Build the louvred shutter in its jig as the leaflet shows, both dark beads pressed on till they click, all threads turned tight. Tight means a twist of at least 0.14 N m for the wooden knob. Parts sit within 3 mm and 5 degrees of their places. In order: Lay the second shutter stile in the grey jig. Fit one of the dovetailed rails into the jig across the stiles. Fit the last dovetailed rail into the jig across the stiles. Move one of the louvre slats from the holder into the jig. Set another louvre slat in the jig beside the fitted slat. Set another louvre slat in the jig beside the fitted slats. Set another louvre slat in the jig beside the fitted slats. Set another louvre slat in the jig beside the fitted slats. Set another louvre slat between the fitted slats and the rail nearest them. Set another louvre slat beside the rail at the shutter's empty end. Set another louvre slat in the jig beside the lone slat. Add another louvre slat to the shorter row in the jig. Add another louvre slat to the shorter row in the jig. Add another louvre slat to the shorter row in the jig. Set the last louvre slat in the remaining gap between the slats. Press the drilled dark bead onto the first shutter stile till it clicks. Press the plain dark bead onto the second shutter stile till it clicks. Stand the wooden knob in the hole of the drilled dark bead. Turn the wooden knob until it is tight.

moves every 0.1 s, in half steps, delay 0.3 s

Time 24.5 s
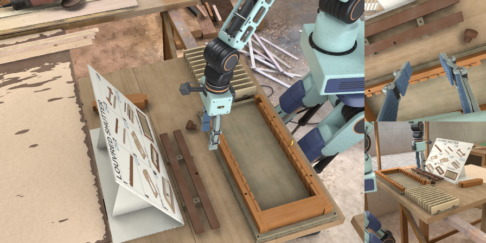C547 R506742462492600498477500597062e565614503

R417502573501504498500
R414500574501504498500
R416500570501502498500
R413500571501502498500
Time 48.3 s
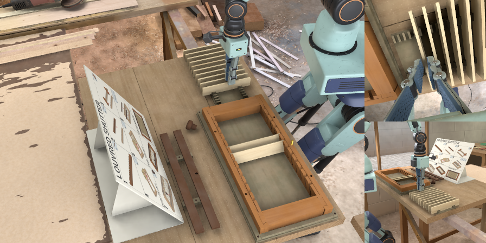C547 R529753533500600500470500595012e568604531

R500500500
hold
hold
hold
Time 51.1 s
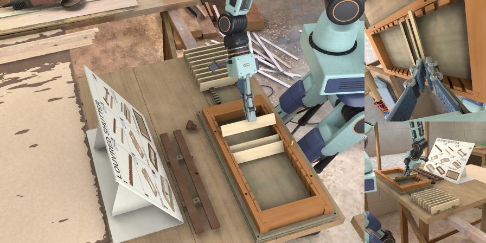C547 R541747483519577438477564573004e556611542

R501512494
R501512494
R502520488
R507526479
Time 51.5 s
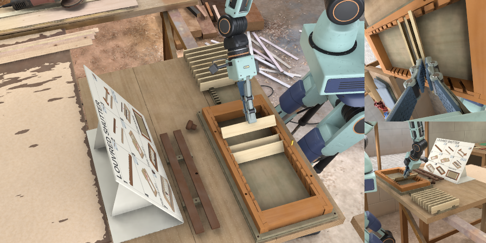C547 R541748482519577439477564574004e555612542

R508528477
R507528479500502500500
R503516486
hold
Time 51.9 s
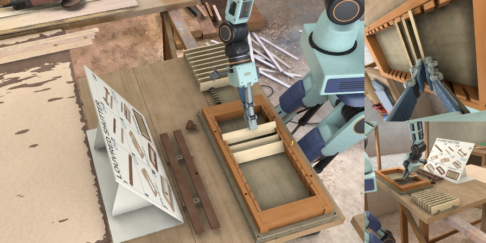C547 R542753479519577440477563574004e551615541

R500500500
hold
R500500500500500500510
R500500500500500500506
hold
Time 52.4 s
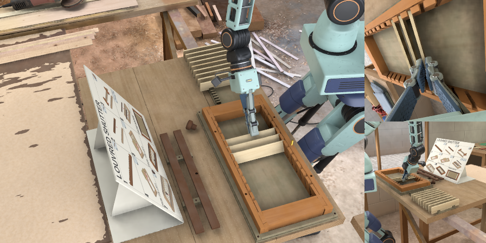C547 R542756476519577439478564574004e548618541

hold
R499498502
R496482516
R491466534502500501500
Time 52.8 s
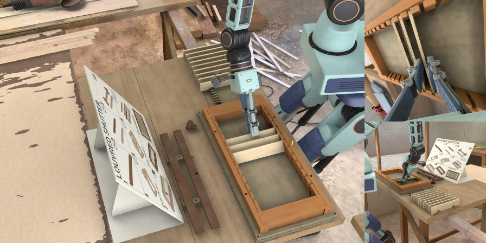C547 R542756476519577439477564574012e548619541

R482460561511500504500
R477464583521500507500
R477474597529500509500
R475484603534498509500
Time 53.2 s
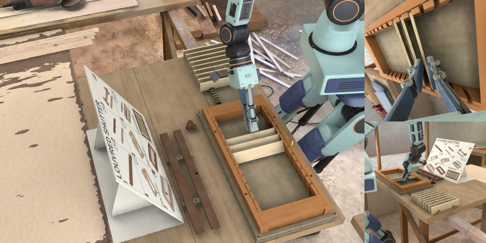C547 R541752480518578440477563574012e552615542

R473488606537498511500
R473488608539500512500
R473488606539500512500
R473490608540500510500
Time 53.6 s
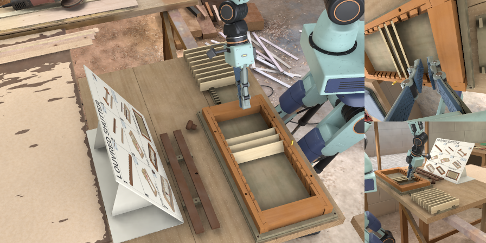C547 R537746500513589456474546585012e566605539

R471496607538500510500
R474506597535500510500
R482526566525500509500
R492542532513500505500
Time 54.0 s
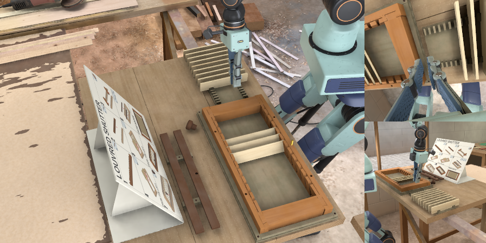C547 R531743523505598482471519594012e575601536

R498532512
hold
R500500500502498501500
hold
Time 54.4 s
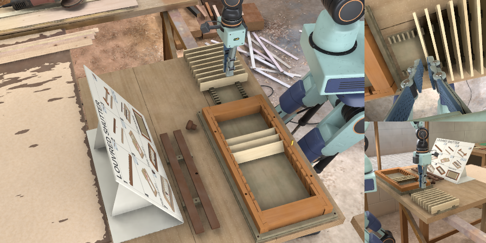C547 R527748538499600499471501596012e572602534

hold
R500520500
R500536500501500498488
R500528500
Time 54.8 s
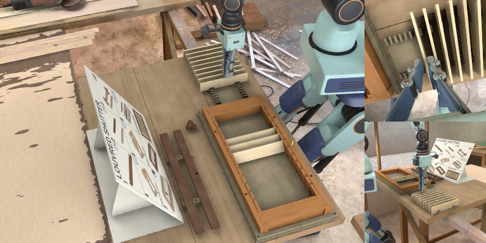C547 R527749538499600500470500595012e571603533

R500510500
hold
hold
hold
